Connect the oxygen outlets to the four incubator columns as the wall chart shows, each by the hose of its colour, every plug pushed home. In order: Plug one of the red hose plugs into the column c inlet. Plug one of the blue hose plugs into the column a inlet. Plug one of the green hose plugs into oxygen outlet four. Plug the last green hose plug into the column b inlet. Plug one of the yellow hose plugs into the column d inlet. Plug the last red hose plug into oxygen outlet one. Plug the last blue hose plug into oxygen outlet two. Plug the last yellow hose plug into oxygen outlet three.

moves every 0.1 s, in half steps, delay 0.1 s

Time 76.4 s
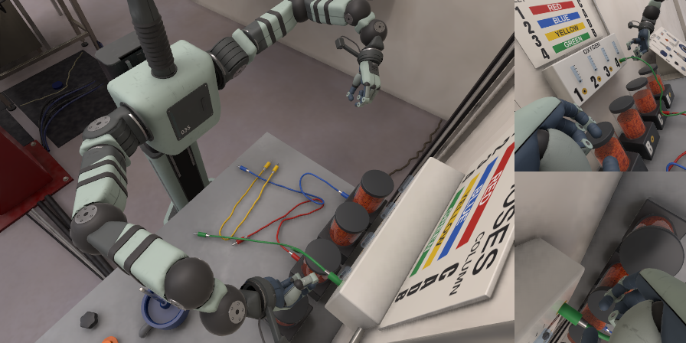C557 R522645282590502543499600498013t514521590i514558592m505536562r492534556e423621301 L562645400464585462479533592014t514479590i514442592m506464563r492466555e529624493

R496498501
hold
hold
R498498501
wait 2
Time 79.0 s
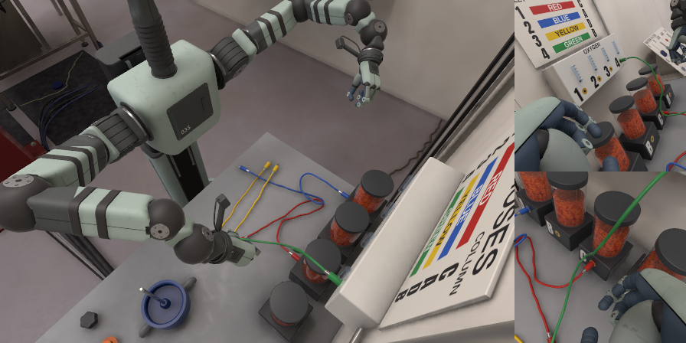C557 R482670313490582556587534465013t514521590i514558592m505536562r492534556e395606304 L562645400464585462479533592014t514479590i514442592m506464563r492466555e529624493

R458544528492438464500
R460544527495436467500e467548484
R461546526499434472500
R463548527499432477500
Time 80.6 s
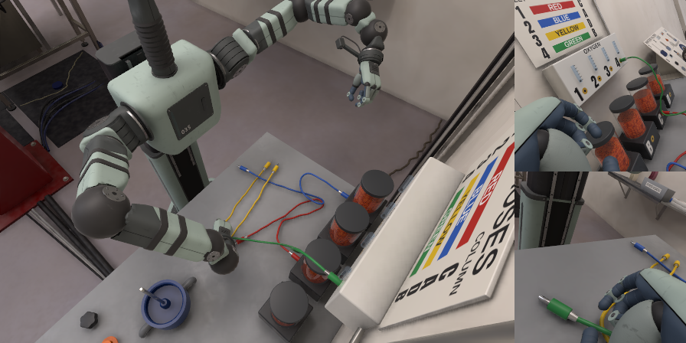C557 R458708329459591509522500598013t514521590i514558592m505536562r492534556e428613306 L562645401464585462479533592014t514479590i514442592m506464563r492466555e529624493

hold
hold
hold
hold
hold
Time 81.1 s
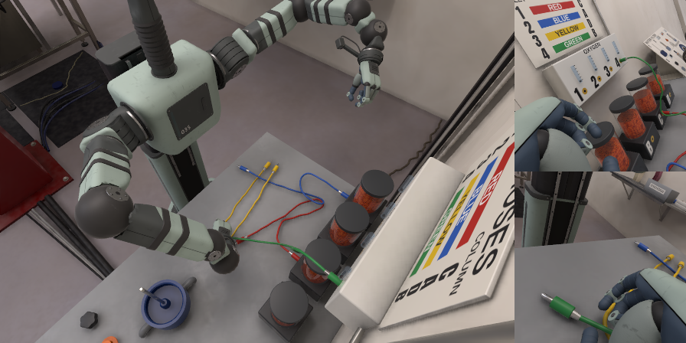C557 R458708329459591509522500598013t514521590i514558592m505536562r492534556e428613306 L562645401464585462479533592014t514479590i514442592m506464563r492466555e529624493

hold
R499500498
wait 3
R493502504
R487506506500498500500
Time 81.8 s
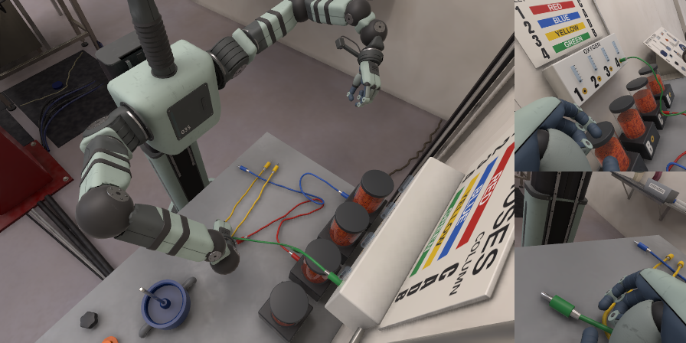C557 R458709329459591509522500598013t514521590i514558592m505536562r492534556e428613306 L562645400464585462479533592014t514479590i514442592m506464563r492466555e529624493

R480512510500496500500
R473516515499496498500e495510494
R471520515499496498500
R472522514
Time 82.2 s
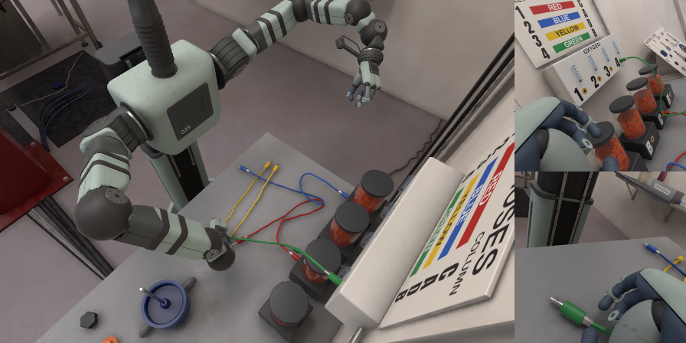C557 R454712332459591508519500598013t514521590i514558592m505536562r492534556e427614305 L562645401464585462479533592014t514479590i514442592m506464563r492466555e529624493

R478522509502498499500
R486518505
R491512502
R494508500
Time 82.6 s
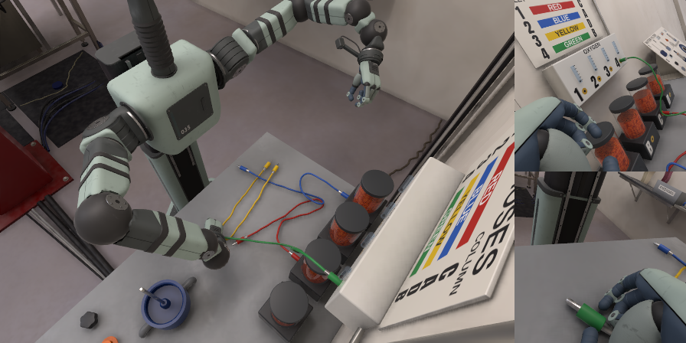C557 R451716333459591508518500598013t514521590i514558592m505536562r492534556e427616304 L562645400464585462479533592014t514479590i514442592m506464563r492466555e529624493

hold
hold
hold
R494502500i500499500
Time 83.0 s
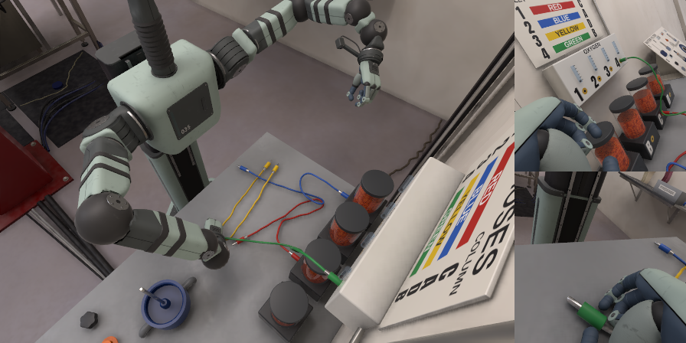C557 R451716333459591508518500598013t514521590i514558591m505536562r492534556e427616304 L562645401464585462479533592014t514479590i514442592m506464563r492466555e529624493

Rt501503500i501495500
Rt501504500
R497500500i500495501
Rt500503501i500496501
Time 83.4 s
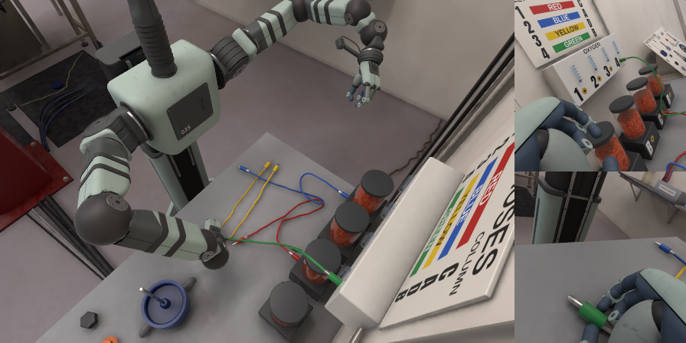C557 R451716333459591508518500598007t515525590i515553591m505536562r492534555e427616304 L562645400464585462479533592014t514479590i514442592m506464563r492466555e529624493

Ri500495500
Rt500502500i501495500
Rt499499500i500499500
Rt500506497i501493496m500500499r500500499
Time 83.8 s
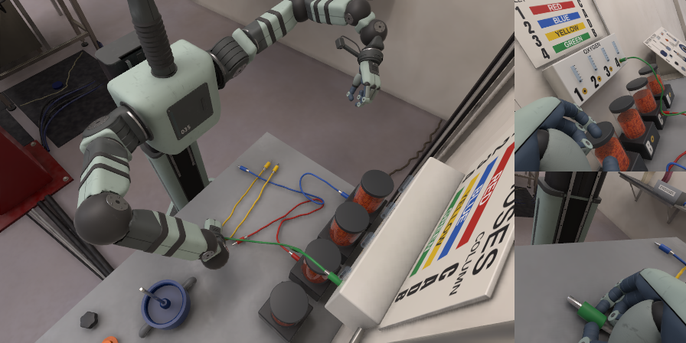C557 R451716333459591508518500598005t515526591i515549592m505536562r492534556e427616304 L562645401464585462479533592014t514479590i514442592m506464563r492466555e529624493

Rt501513494i502487492m500500497r500500497
Rt502518491i504484489
Rt501513494i502488493m500500497
R498496501t501508497i500492496m500500497r500500498
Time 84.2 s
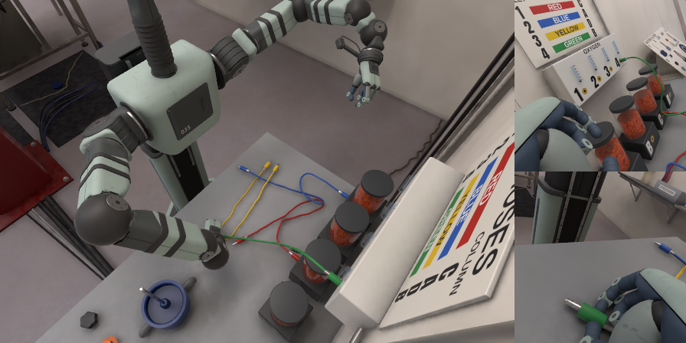C557 R451716333459591508518500598002t514527590i516547591m505536559r492534553e427616304 L562645400464585462479533592014t514479590i514442592m506464563r492466555e529624493

R497492500i501493497r500500498
R497486500i501492496m500500497r500500498
R497480500i502492496r500500498
R496474501
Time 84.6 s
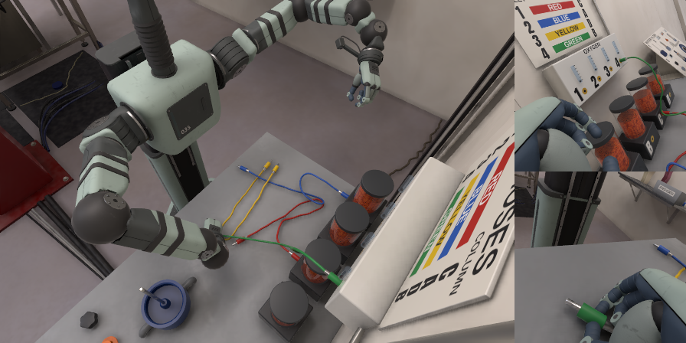C557 R451714333459591508518500598003t514527590i515548592m505536555r492534550e426614304 L562645400464585462479533592014t514479590i514442592m506464563r492466555e529624493

R496472501m500501498r500500498
R497480500
hold
Ri500491495m500501499r500501499
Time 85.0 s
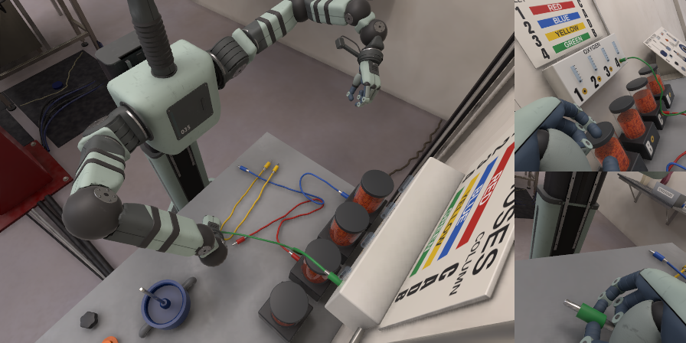C557 R451710333459591508518500598003t514527590i517548592m505537554r492534549e424612305 L562645401464585462479533592014t514479590i514442592m506464563r492466555e529624493

hold
hold
hold
Rr500501499
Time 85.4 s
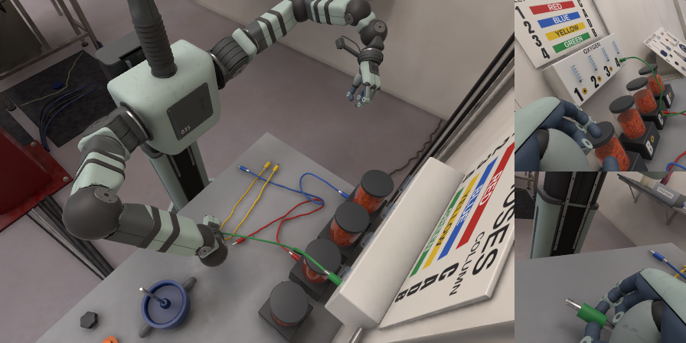C557 R451710333459591508518500598003t514527590i515548592m505538553r492535548e424612305 L562645400464585462479533592014t514479590i514442592m506464563r492466555e529624493

R498500501500502500500
R500498500500508500500
R503492500500518500500
R508488501500536500500
R515484502499550498500
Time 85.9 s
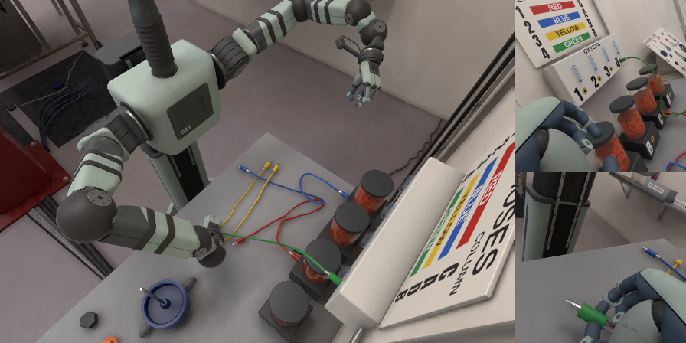C557 R452708334460591514532500595003t514527590i515548592m505538553r492536547e418613303 L562645401464585462479533592014t514479590i514442592m506464563r492466555e529624493

R520482504499562498500
R527482506499568498500e411530480
R531484508500572500500
R535488509502572499500
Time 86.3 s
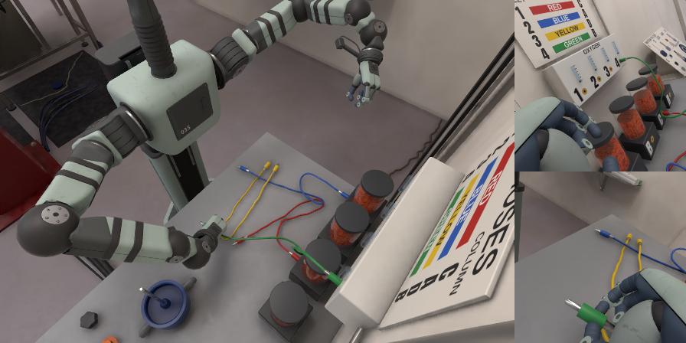C557 R458705335471591530573501569003t514527590i515548592m505538553r492536547e400618299 L562645400464585462479533592014t514479590i514442592m506464563r492466555e529624493

R539488511500572497500
R543490513499572498500
R547490514500572500500t500509496
R550490515500570503500t500511495i502489494
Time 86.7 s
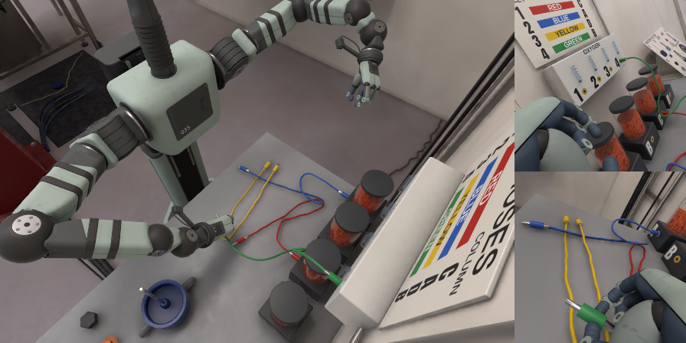C557 R468703338490591540597501523003t514527590i515548592m505538553r492536547e391622298 L562645400464585462479533592014t514479590i514442592m506464563r492466555e529624493

R552492513501570507500t501509496i502491495
R553494515501568513500t501510495i501489494
R556496515503568519500t503512495i500488493e592468507
R559496515506568522500t503514493i500486491
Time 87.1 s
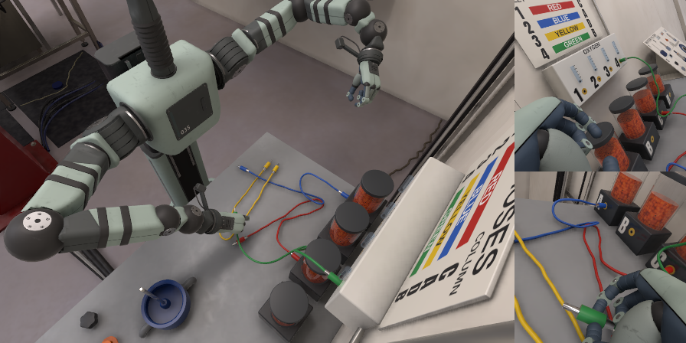C557 R480702341502591542596510473003t513527590i518547592m505538553r492536547e403617299 L562645400464585462479533592014t514479590i514442592m506464563r492466555e529624493

R560498514508566525500t504516492i500485490
R559500512511566525500t504518491i502484489
R560500511514566522500t504516492i502485490
R559502509517568520500t504518490i503484489
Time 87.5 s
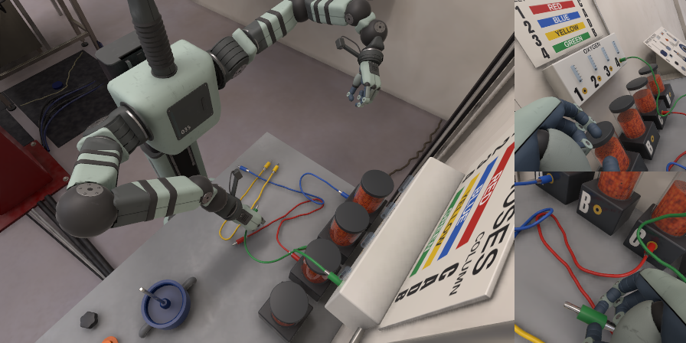C557 R494702344508588547570529434003t513527590i516547592m505538553r492536547e428608308 L562645401464585462479533592014t514479590i514442592m506464563r492466555e529624493

R558502508519568518500e581500544
R558504508521568518500
R558506508523566514500
R556508506525566510500
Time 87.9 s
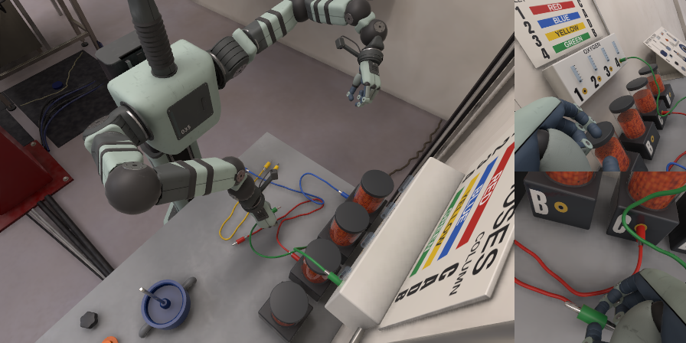C557 R507703346521582553527547416003t513528590i515547591m505538553r492536547e443609316 L562645401464585462479533592014t514479590i514442592m506464563r492466555e529624493

R555506505527566506500
R551508503527566503500
R548510503527566500500
R548512503528566499500
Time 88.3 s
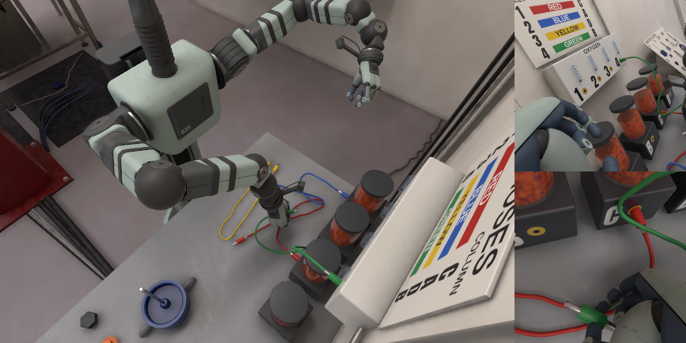C557 R520705347545572552485564424003t513528590i515547591m505538553r492536547e451616320 L562645401464585462479533592014t514479590i514442592m506464563r492466555e529624493

R548514500527566495500
R548516497526564493500
R549518492523558493500
R545516490519548491500
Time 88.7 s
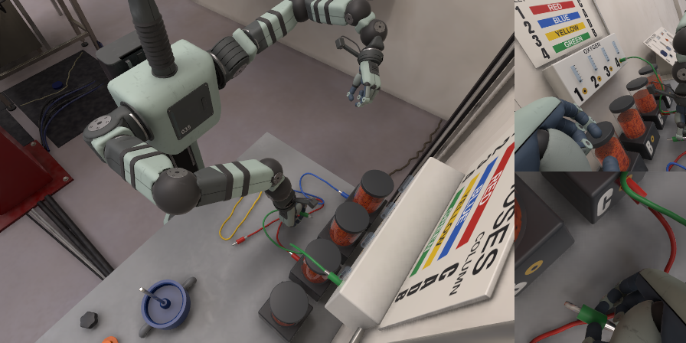C557 R531708346569562538458577451003t513528590i515547591m505538553r492536547e455625321 L562645401464585462479533592014t514479590i514442592m506464563r492466555e529624493

R533514492512532492500
R520510493508520493500t504517491
Rt503513494i503488493m500500499
R499500498t502508497i502492496
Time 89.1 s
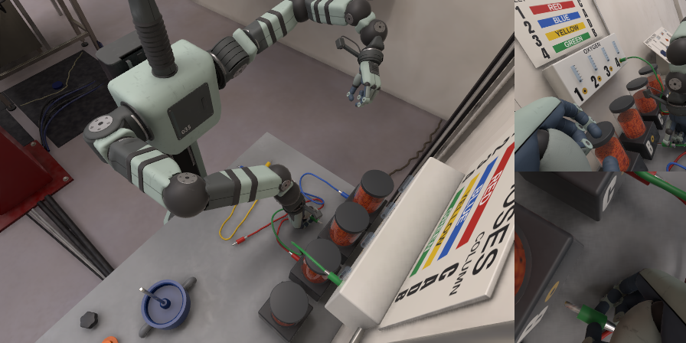C557 R537710344577556530454581464003t513527590i515547592m505538553r492536547e457629322 L562645401464585462479533592014t514479590i514442592m506464563r492466555e529624493

R497498500500500500500
Rt503509496i502491495
hold
hold
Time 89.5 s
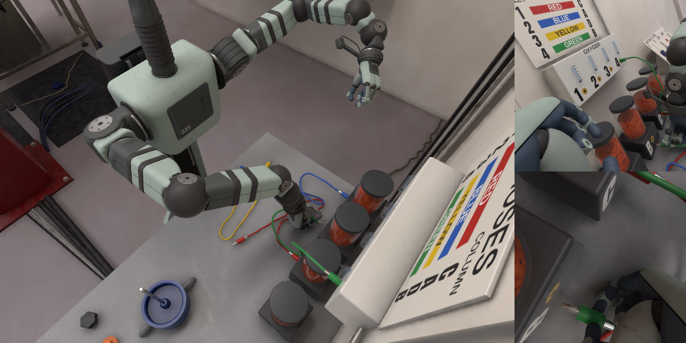C557 R537710344577556530454581464003t514527590i518547592m505538552r492536547e457629322 L562645401464585462479533592014t514479590i514442592m506464563r492466555e529624493

hold
R496496498
R497494497
R499492493
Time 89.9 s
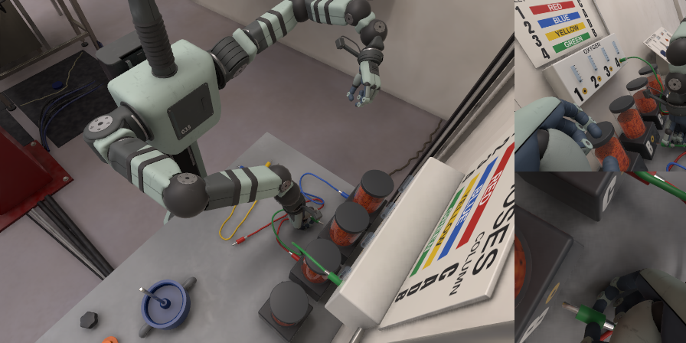C557 R537710344577556530454581464003t514527590i518547592m505538552r492536547e457629322 L562645401464585462479533592014t514479590i514442592m506464563r492466555e529624493

R498492491
R496492490
R496492490
R498492491
